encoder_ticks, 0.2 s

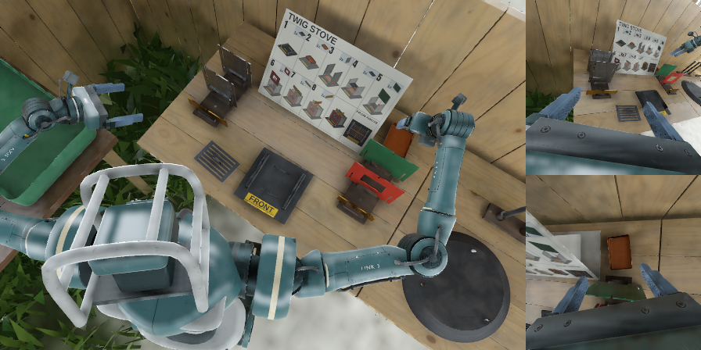R joints 86 77 -71 73 -92 84 10, 502 -561 194, 35 3 -94, -21 -97 -12, 92. L joints 30 87 -16 126 -65 44 -11, 431 228 275, 54 -70 -47, -74 -66 14, 110. Torso joints 358. Base. Camera 7 -187 1122, 31 4 -95, 15 -99 1
3031,2920,1243,2881,1001,3008,2157,92,2390,3036,1869,3483,1307,2546,1918,110,358,0,0,2048

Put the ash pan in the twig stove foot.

2974,2897,1219,2860,963,2924,2181,92,2390,3035,1869,3483,1306,2546,1917,110,358,0,0,2048
